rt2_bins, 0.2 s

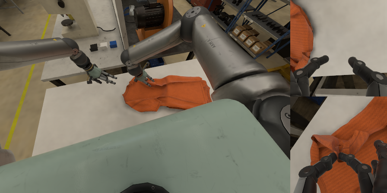R 564 -139 125, 34 -30 -89, -79 -61 -9, 0, tips 0 -12 145, 23 78 145, 0 6 147, -23 78 145. L 608 160 135, -7 -19 -98, 37 91 -21, 40, tips 0 29 145, 23 -103 129, 0 -28 147, -23 -103 129. Base. Camera 117 -17 738, 42 -13 -90, -29 -96 0

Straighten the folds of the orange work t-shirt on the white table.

0 118 135 123 122 119 118 255 128 128 128 128 128 128 128 128 128 128 128 128 128 128 128 128 128 128 173 128 128 128 128 128 128 128 128 128 128 128 128 128 128 128
